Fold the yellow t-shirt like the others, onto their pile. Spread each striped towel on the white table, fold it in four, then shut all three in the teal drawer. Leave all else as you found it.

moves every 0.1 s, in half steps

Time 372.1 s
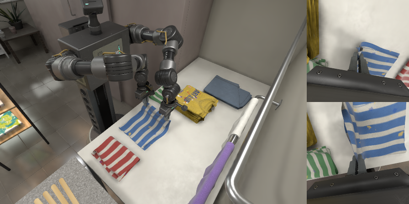C546 R497682424512599490435500424004e473585382 L528683399500600500435500424005e529589457

R464470468500502502500e470468469 L464470468
R462474468e468468469 L463474466500502500500
R466480471 L464480468
R475488478 L471488475
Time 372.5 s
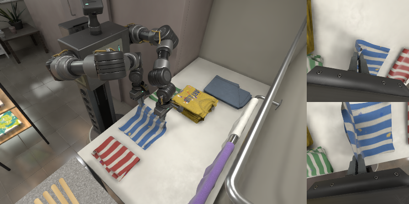C546 R491677418512599490434500425004e467579376 L521678392500600500434500425005e521588453

R486494488 L486494486
hold
hold
hold
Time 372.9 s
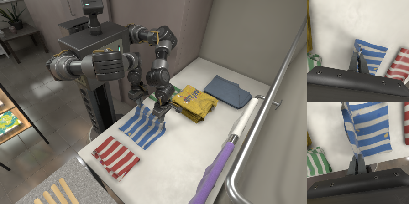C546 R490677417511599489434500425004e466578374 L520678391500600500434500425005e519588451

hold
hold
hold
L502500502
R502500502 B500500498
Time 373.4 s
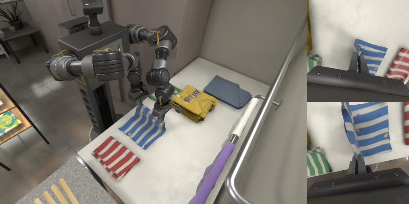C546 R489677417511599489434500425004e466578374 L520678391500600500434500425005e520588451

L503498505 B500500496
R503498505 L503498505 B500500493
R503498505500498500500 L505500507500498498500 B500500491
R505500507 L507500509 B500500489
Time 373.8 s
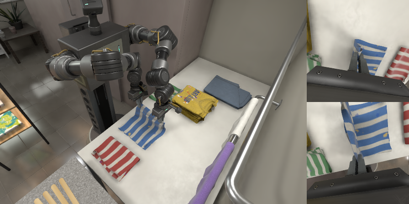C546 R489677417511599489433500426004e464578374 L519678390500600500433500426005e520587450

R507500509500496500500 L512500512500496500500 B500500487
R510500512500496498500 L516500515500496500500 B500500485
R514500514500494498500 L519500519500494500500 B500500484
R516500517500494500500 L521500523500494500500e521488519 B500500482
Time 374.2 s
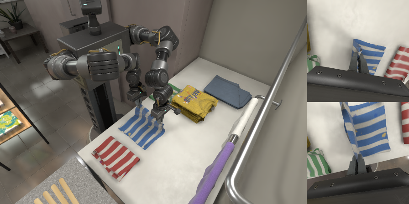C546 R488677416512599489432500427004e461579374 L518678389500600500432500427005e522587448

R515500518500492500500 L522500526500492500500 B500500481
R517500519500492500500 L524500528500492500500 B500500479
R519500521500492500500 L526500528500492500500 B500500478
R521500521500492500500 L530500531500492500500 B500500477
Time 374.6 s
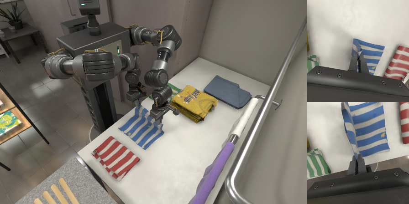C546 R487677415511599489431500427004e457579375 L516678388500600500432500427005e525585446

R523498524500490500500 L531500533500490500500 B500500477
R522500526500490500500 L533498535500490500500 B500500476
R524500526500490500500 L535498538500490500500 B500500475
R524500526500490500500 L535500538500490500500 B500500475
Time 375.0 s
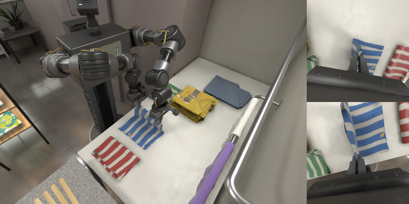C546 R487677415511599489431500428004e452580376 L516678387500600500431500428005e529584444

R524498526500490500500 L535500538502490500500 B500500476
R526500528500488500500 L535500540502490500500 B500500477
R526500528500488498500 L537500540500488500500 B500500477
R526500528500490498500 L535500538500488500500 B500500477
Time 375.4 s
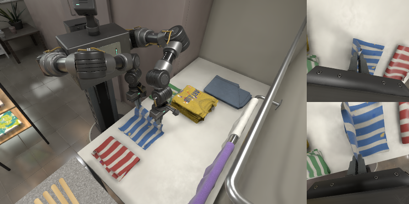C546 R487677415511599489431500427004e448580378 L516678388500600500431500427005e534583442

R524500526500490500500 L533500535500490500500 B500500478
R522500526500490500500e517496525 L533500533500492500500 B500500479
R521500523500490500500 L533500533500492500500 B500500481
R521498523500492500500 L531498533500490500500 B500500482
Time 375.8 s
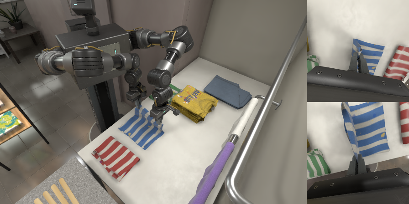C546 R487677415511599489432500427004e445580381 L517678388500600500431500427005e539583441

R521498523500492500500 L527498532500490498500 B500500483
R519498521500492500500 L526500530500492498500 B500500485
R517500519500492500500 L524500526500492500500e519492523 B500500487
R516500517500492498500 L523500524500494500500e517492521 B500500489
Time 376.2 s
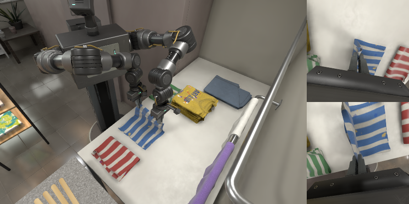C546 R488677416511599489432500426004e443581384 L518678389500600500433500426005e542582440

R516500515500494498500 L521498521500494500500 B500500491
R512500514500494500500 L517500519 B500500494
R508500511 L514500514500496500500 B500500496
R507500509 L510500512500496500500
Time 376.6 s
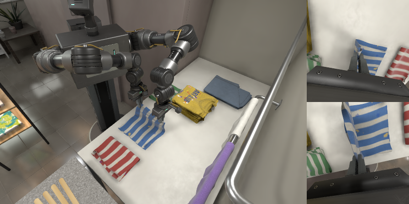C546 R489677417512599489434500425004e443581385 L519678391500600500433500425005e544582441

R505498507500498500500 L507500509
R503500505 L505500507
R502500502500498500500 L503500505
R502500502 L503500505502498500500
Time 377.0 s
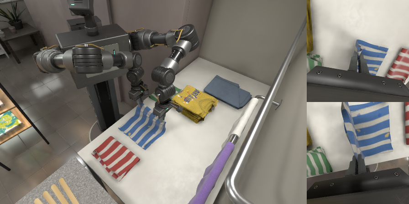C546 R490677418512599489434500425004e444581386 L520678392500600500434500425005e546582442

hold
hold
hold
hold
R493500495 L491500493
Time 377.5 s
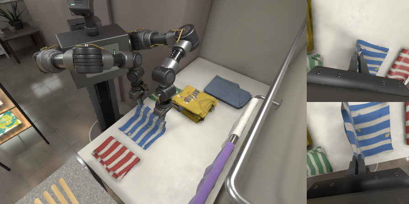C546 R490677418512599489435500424004e444581387 L521678393500600501435500424005e546582443

R486500488 L482500483500502500500
R477502478500502500500 L472500474
R470506471 L467504467498504500500
R466516469500504500500 L465514466
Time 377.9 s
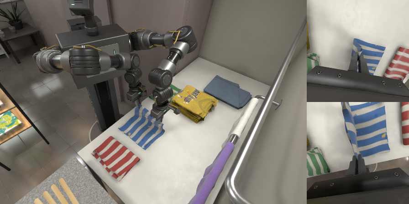C546 R487677415512599489434500425004e441581383 L516678388500600500434500425005e542582438

R466524471 L466524469
R470532473 L468532471500502500500
R472536474 L468536471
R472538474 L470536471
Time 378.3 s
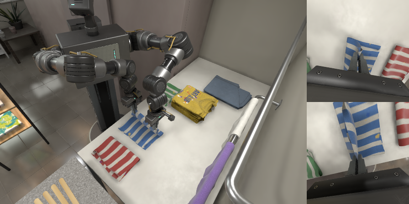C546 R481683409512599489433500426004e438585376 L510684382500600500433500426005e536587431

R470538473500502500500 L470538471
R470536473 L470536473
R471536475 L469536475500502500500
R471536475 L472536474
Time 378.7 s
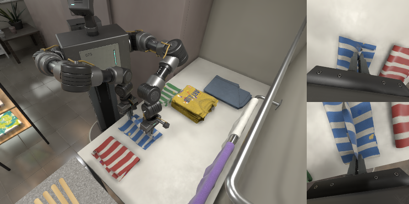C546 R475691404512599489432500426004e435590371 L504691377500600500432500426005e530593425

R473536476 L472536474
R477530478500502500500 L477530478
R482522485 L482522485
R489512492 L489512492498502500500
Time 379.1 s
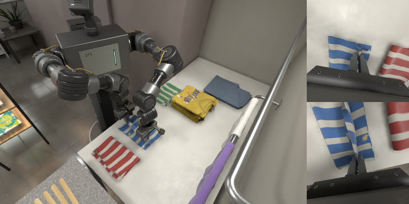C546 R470697400511599489432500427004e432595367 L499697372500600500432500427005e525598421

hold
L500500500
hold
hold
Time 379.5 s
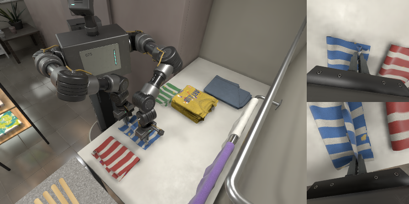C546 R470697399511599489432500427004e432595366 L499698372500600500432500427005e525599421

R496504499 L500504498
R494508497500498500500 L501508496500498500500
R492510497 L499512496
R490510497500498500510e497504495 L499510496500496500510
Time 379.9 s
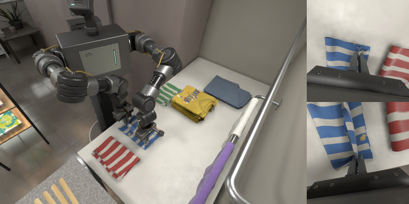C546 R469699399512599489432500426004e431596365 L499699371499600500432500426005e524600420

R490506497e495498495 L497506493500498498508
R491502495500498500524e493496495 L495502493500500498522
R491500491 L491500491500500500500
R490500486500500500506 L490500488500500500515
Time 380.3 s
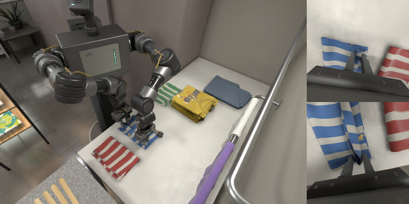C546 R467699397512599489433500426030e430596364 L498700370500600500433500426026e523601419

R492500489 L492500489
R493500493 L493500493
R496500497 L496500497
L498500500
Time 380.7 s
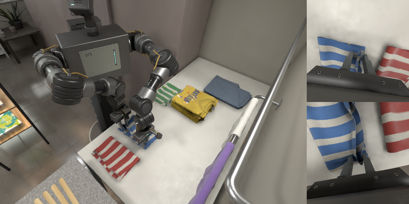C546 R466699396512599489433500426030e428596363 L497700368500600500433500426030e521601418

hold
hold
hold
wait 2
R495500495 L495500495
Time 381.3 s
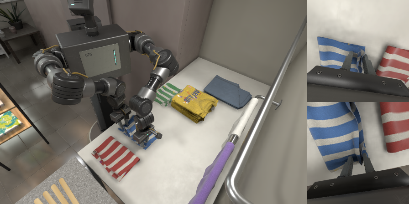C546 R466699396512599489433500426030e428596363 L497700368500600500433500426030e520602418

R490502488 L490502488
R483504479 L483504481
R478506474 L478506474
R474504472 L474504470
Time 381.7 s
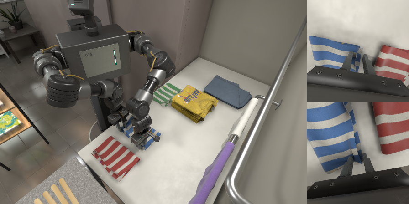C546 R463700392512599489433500426030e425597360 L493701364500600500433500426030e516603416

R474502472 L476502472
R478492474 L479492477
R483480479500500500503 L483482481
R490468486 L488468488e480476497
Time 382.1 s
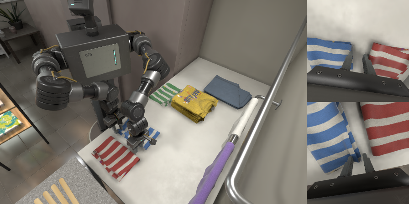C546 R459698387512599489433500426030e419595356 L489699360500600500433500426030e510604413

R495462495 L495462493500500500503
R498460500 L498458498
R500462500 L500460500
R502462500 L500460500
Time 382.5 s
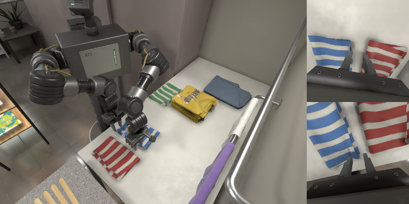C546 R458690387512599489433500426033e416589356 L489691359500600500433500426033e508598414

R500462500500500500503e491462509 L500462500500500500503
R500468500 L500468500
R500476500 L500478502
L500488502
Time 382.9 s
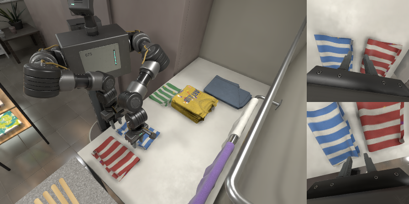C546 R458685387512599489433500426036e414583358 L489685359500600500433500426036e508594415

R500496500
hold
hold
B497500498
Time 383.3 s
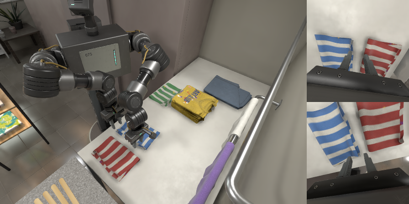C546 R458685387512599489433500426036e414583358 L489685359500600500433500426036e508594415

B487500493
B473500485
L495494505 B460501478
L493492507 B450501472
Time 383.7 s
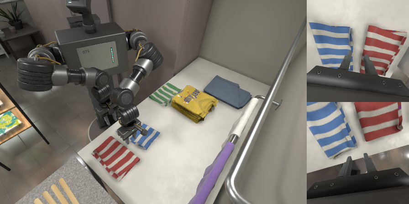C546 R447685395511599489429500429036e404583367 L476685366500600501429500430036e500594420

B442502468
R498498502 B438502467
B438502467
B442502470
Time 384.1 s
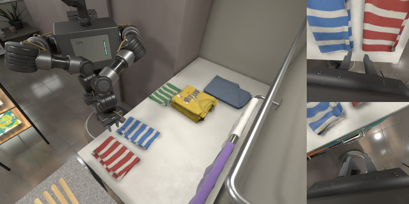C546 R425684416510599488423500437036e380583391 L452685385500600500422500437036e481594435

B449501473
B459501479
B472500485
R505502497 L505504495 B486500493
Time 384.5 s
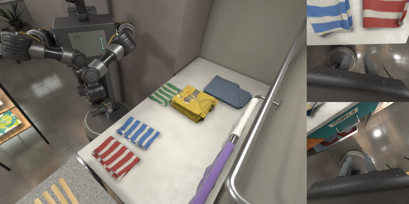C546 R413684430510599487419500441036e365583409 L438684397500600500419500441036e469594446

hold
hold
R503502496
hold
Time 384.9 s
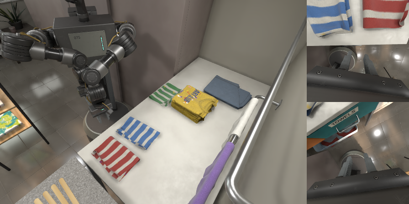C546 R414685429509599487419500441036e365583410 L439685396500600500419500441036e469594447

hold
hold
hold
hold
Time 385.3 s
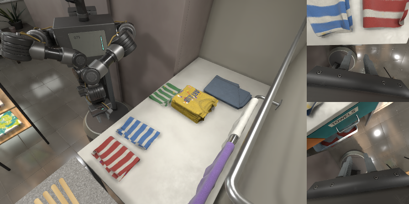C546 R414685429509599487419500441036e365583410 L438685396500600500419500441036e469594447

hold
hold
R502500500500506500504 L518496505500498500500
R502500498502514500511 L539494508500496500500
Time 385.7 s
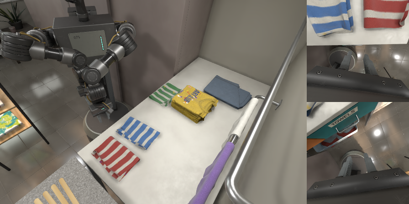C546 R414685429509599487418500443036e365583410 L440685397500600500419500441036e469593447

R507502497504524501500 L567490514498492500500
R509504495504532501511 L582486518498490500503
R509506493504536501500 L590484520498488498500
R509508493504536499507 L588484517500488498504
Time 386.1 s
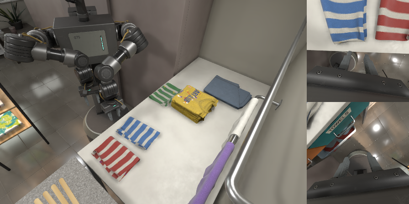C546 R416685428506599488408501462059e366584410 L456682400501600499424500435040e483590450

R509508493504536499500 L584486517500488498500
R509510493504536499507 L581488516500488500500
R511512492504536501500 L579490516498488500500
R513514492504536501508 L579490514498488498500
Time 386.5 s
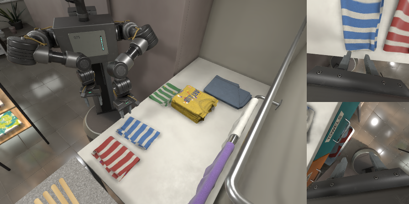C546 R418688427504599490401503485074e368587410 L471680403501600498429500429040e496588455

R514514490504536501500 L573492511498490498500e543486525
R511514492504534499506 L570492508500490498503
R511516492504534499500 L564494508500490498500
R514518490504534499506e512516500 L562496507500490498500
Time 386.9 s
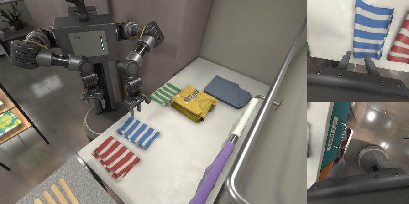C546 R420691425502600492400503509087e370591409 L485679405503600498434501425043e504586460

R516522488506536501500 L562496507498492500500
R516526488506536501507 L560494507498492500500
R516530488504536501500 L558496507498492500500
R516534486504536499506 L554496506500492498500
